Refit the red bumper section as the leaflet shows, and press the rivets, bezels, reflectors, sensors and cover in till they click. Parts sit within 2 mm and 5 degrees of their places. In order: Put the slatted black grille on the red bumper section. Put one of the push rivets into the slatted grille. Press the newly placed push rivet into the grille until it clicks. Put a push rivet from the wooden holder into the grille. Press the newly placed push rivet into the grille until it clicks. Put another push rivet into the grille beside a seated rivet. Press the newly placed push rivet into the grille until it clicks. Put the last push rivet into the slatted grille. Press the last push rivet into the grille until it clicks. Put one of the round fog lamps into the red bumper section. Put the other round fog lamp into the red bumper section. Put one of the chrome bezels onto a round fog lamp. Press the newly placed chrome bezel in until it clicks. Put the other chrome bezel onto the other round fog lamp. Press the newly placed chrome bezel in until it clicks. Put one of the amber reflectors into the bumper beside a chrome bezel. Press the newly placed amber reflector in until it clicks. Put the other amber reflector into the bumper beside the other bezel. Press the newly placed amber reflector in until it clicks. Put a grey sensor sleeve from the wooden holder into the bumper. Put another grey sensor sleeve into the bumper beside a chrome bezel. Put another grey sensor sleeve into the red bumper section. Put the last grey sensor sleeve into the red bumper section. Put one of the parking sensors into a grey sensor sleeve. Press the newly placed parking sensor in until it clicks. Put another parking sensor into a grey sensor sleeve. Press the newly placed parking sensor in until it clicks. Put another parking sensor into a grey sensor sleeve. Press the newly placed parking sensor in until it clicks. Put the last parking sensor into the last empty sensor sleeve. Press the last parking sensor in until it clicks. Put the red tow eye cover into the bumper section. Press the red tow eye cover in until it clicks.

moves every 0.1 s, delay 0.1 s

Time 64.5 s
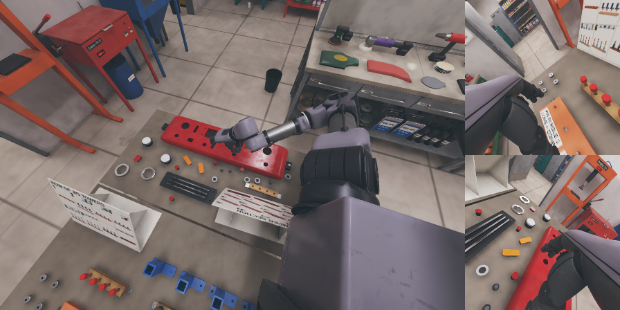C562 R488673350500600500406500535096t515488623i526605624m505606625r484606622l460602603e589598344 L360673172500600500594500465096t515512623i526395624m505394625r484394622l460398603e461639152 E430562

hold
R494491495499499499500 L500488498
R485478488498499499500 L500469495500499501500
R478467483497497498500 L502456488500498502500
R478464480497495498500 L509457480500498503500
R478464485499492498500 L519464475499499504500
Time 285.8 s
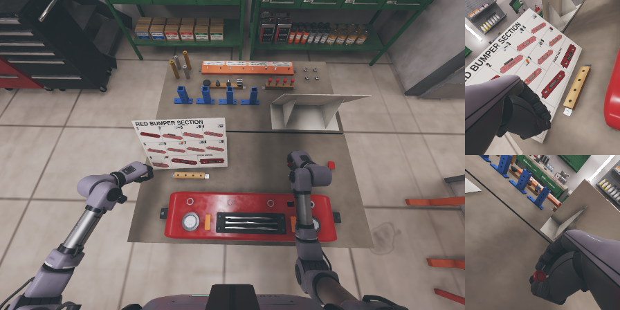C569 R572691310500600503493497600019t515528624i522562625m505562625r489541562l473539556e564653206 L402684292501600502443503418000t515458624i521448625m505448625r488459560l473461555e379623192 E500569

hold
R506500489
R512500476500501500500
R518501463500502500500
R521501458500502501500
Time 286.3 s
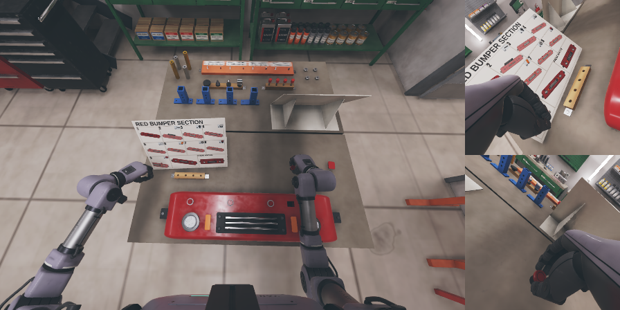C569 R576691304500600503494497600019t515528624i522562625m505562625r489541562l473539556e567653201 L402684292501600502443503418000t515458624i521448625m505448625r488459560l473461555e379623192 E500569

R523500455500502501500
R524500454499503500500
R523500453499503500500
R523501454500502500500
R522501456500502501500
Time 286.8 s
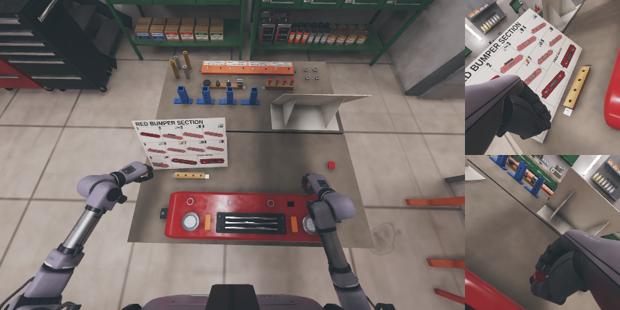C569 R587691281500600502499498600019t515528624i522562625m505562625r489541562l473539556e588642176 L402684292501600502443503418000t515458624i521448625m505448625r488459560l473461555e379623192 E500569

R521500458500502501500
R517500466
R512500475500501500500
R506501487
hold
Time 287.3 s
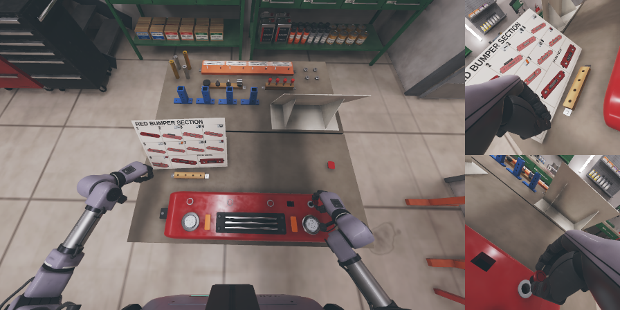C569 R596691263500600503502497600019t515528624i522562625m505562625r489541562l473539556e610619162 L402684292501600502443503418000t515458624i521448625m505448625r488459560l473461555e379623192 E500569

hold
hold
R501511500
R501521500
R500523500
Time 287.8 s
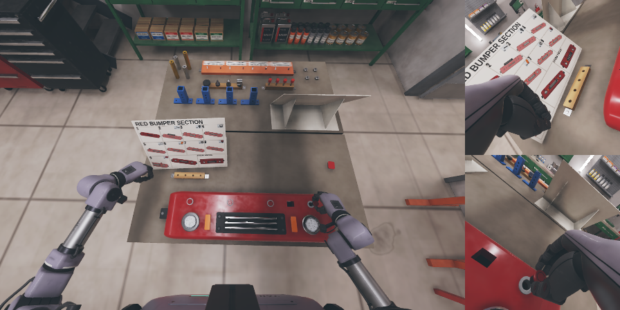C569 R597694263500600502502498600019t515528624i522562625m505562625r489541562l473539556e609619161 L402684292501600502443503418000t515458624i521448625m505448625r488459560l473461555e379623192 E500569

R500517500
R501514500
R500513500t500505499i500498500m500498500r500500499l500500499
Rt500502500i500499500m500499500l500500499
Rt500499500i500500499m500500499r500500501l500500501
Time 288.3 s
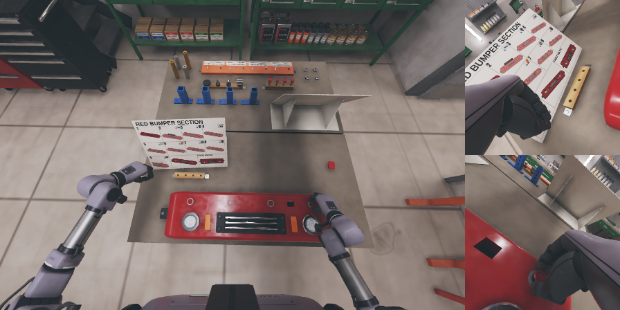C569 R596702263500600502502498600019t515528624i522562626m505563626r488541561l473539555e601627161 L402684292501600502443503418000t515458624i521448625m505448625r488459560l473461555e379623192 E500569

Ri500501500m500501500r500500501l500500501
R500499500t500499500m500501500
R500495500t500499500i500502500m500501500
R500491499t500503500i500497500m500497500r500499504l500499504
R501492499t500507500i499494500m500494500
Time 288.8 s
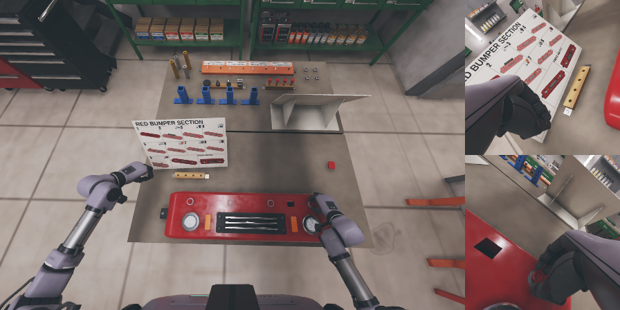C569 R597701263500600503502497600023t515526625i522564625m505564626r489541562l473538556e601627161 L402684292501600502443503418000t515458624i521448625m505448625r488459560l473461555e379623192 E500569

R500496499
R500498500t500506500r500500501
R500500500t500504499i500497499m500497499
R500503500t500505499i500496499m500497499r500500498l500500498
R500505500t500503500i500496500m500497500r500500501l500500499
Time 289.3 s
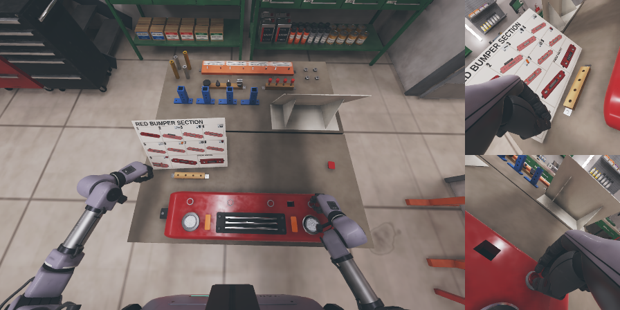C569 R597700262500600503502497600006t515536624i521557625m505557625r489540566l473538560e603625160 L402684292501600502443503418000t515458624i521448625m505448625r488459560l473461555e379623192 E500569

R500507500t500503500i500496500m500495500r500500501l500500501
R500507500t500503500i500496500l500500501
Rm500496500
R500504499t500505498i500499499m500500499r500500499l500500499
Rr500500497l500500498
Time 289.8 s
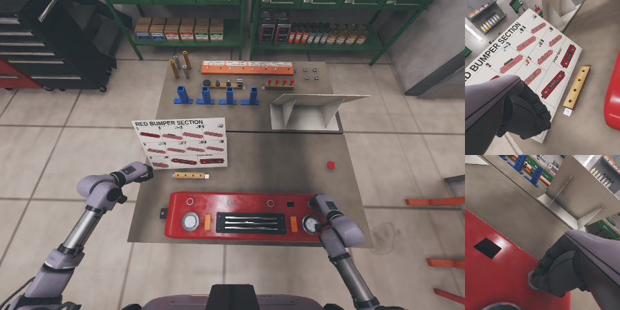C569 R596701264500600503502497600000t515537625i521552625m505551625r489540566l473538560e600626162 L401684294501600502442503418000t515458624i521448625m505448625r488459560l473461555e378623194 E500569

Rl500500497
R500501500t501504499r500500498
R501491501t500497500i501507501m500507501l500500499
R504479505500501500500t500484501i502519502m500520502r500500502l500500502
R514478518t500474501i502522501m500526501r500500503l500500503
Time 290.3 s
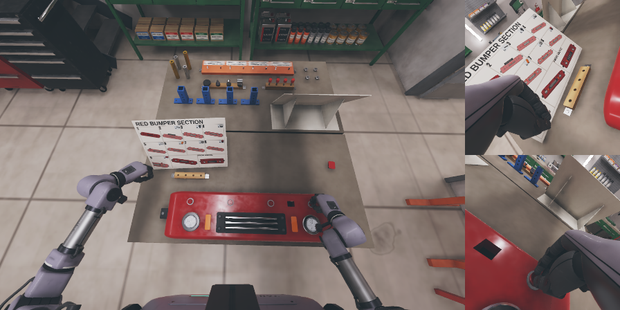C569 R597699263500600503502497600005t515536624i521556625m505557625r489540563l473538557e602626161 L402684292501600502443503418000t515458624i521448625m505448625r488459560l473461555e379623192 E500569

R525486531500502500500t500478500i502521500m500521500
R531494539500503500500i501513499
R532498541500504500500
R532500541500503499500
R532500541500503499500m500501500
